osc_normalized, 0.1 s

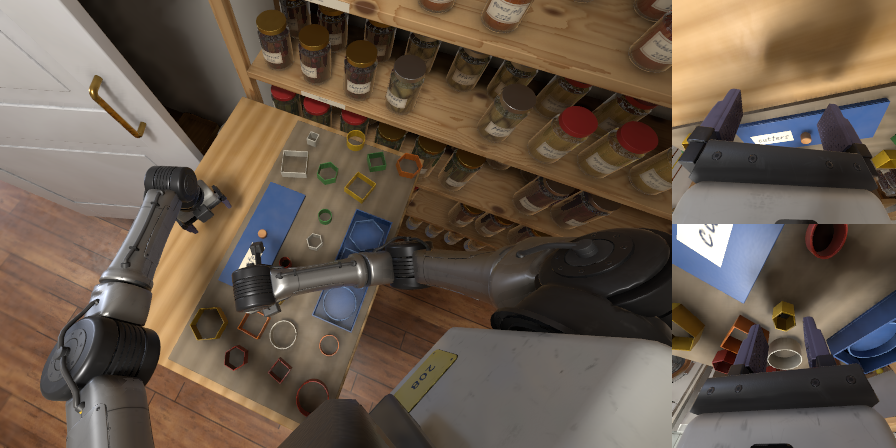R 340 42 79, 0 0 -100, -31 -95 0, 45. L 615 37 93, 0 0 -100, 0 -100 0, 94. Base. Camera 199 -35 795, 23 -21 -95, -67 -74 0

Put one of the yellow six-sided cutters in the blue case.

[0.001, -0.005, -0.010, 0.000, 0.000, 0.000, 0.04, 0.000, 0.000, 0.000, 0.000, 0.000, 0.000, -1.00, 0.000, 0.000, 0.000]
